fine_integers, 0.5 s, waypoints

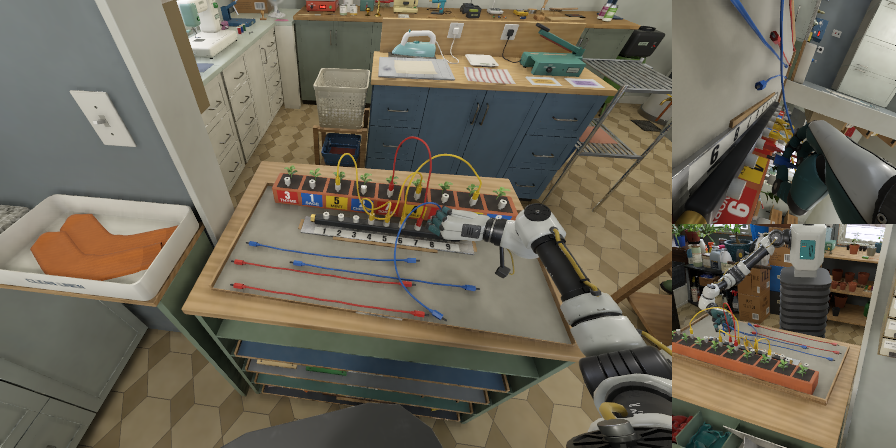R 562 -404 95, 93 9 -36, -6 99 8, 1, tips 18 34 106, 19 57 107, 6 45 62, -10 44 55, -22 42 51. Base. Head -12 45. Camera 80 -23 644, 68 -14 -72, -21 -98 0
56242,-40437,9534,-44,19365,1189,134,1836,3440,10571,1917,5669,10686,624,4478,6217,-982,4352,5547,-2209,4203,5076,0,0,0,-2072,7852

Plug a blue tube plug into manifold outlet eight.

57821,-40991,8845,-28,19389,1149,0,1921,4356,10099,2008,4782,10133,624,4429,6254,-990,4368,5514,-2147,4123,5140,-13,28,0,-2077,7852
